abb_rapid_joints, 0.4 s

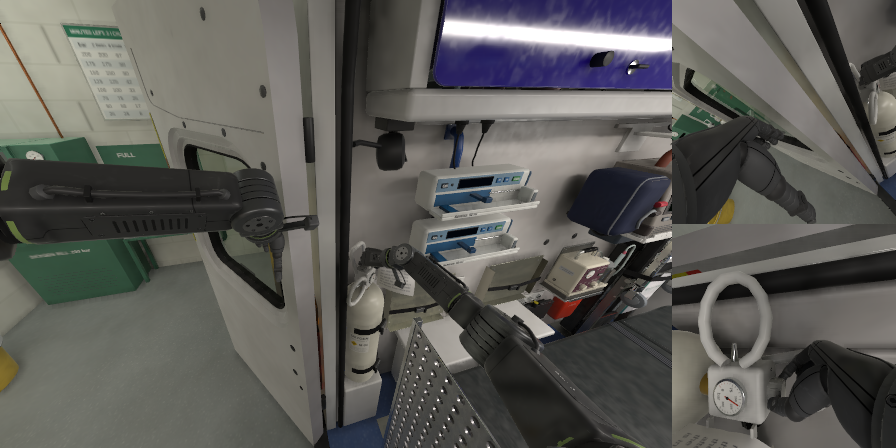R joints 56 33 -46 48 92 -37 -96, 740 -302 1041, 65 -17 -74, 38 92 13, 12, tips 12 21 104, 14 55 105, 5 37 54, -8 34 49, -18 34 44. L joints 126 17 -112 99 85 -68 83, 538 -2 1274, 0 0 -100, -100 0 0, 81, tips 13 10 103, 18 -89 104, 3 -90 105, -11 -90 102, -24 -88 86. Torso joints 874. Camera 143 -25 1571, 85 -22 -48, -26 -97 0
T_ROB_R: MoveAbsJ [56.1,33.5,-46.0,47.6,91.8,-36.7,-95.6], vmax, fine, tool0;
T_ROB_R: g_MoveTo 12.0;
T_ROB_R: Set_thumb [12.0,21.1,104.5];
T_ROB_R: Set_index [13.7,54.8,105.0];
T_ROB_R: Set_middle [5.5,36.7,53.9];
T_ROB_R: Set_ring [-8.3,33.6,49.3];
T_ROB_R: Set_little [-18.0,33.7,44.4];
T_ROB_L: MoveAbsJ [125.9,17.3,-111.8,98.8,85.2,-68.3,82.6], vmax, fine, tool0;
T_ROB_L: g_MoveTo 80.6;
T_ROB_L: Set_thumb [12.6,10.3,103.3];
T_ROB_L: Set_index [17.7,-89.0,104.3];
T_ROB_L: Set_middle [3.3,-89.5,105.2];
T_ROB_L: Set_ring [-10.5,-90.1,102.1];
T_ROB_L: Set_little [-23.7,-87.9,85.7];
Set_torso [874.5];

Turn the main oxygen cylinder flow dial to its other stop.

T_ROB_R: MoveAbsJ [62.7,32.0,-54.7,44.4,81.0,-38.5,-63.3], vmax, fine, tool0;
T_ROB_R: g_MoveTo 0.5;
T_ROB_R: Set_thumb [17.0,50.2,93.5];
T_ROB_R: Set_index [17.6,28.5,93.5];
T_ROB_R: Set_middle [5.5,37.2,53.1];
T_ROB_R: Set_ring [-8.2,34.9,47.4];
T_ROB_R: Set_little [-18.0,34.6,42.7];
T_ROB_L: MoveAbsJ [125.8,17.3,-111.9,98.8,85.2,-68.3,82.7], vmax, fine, tool0;
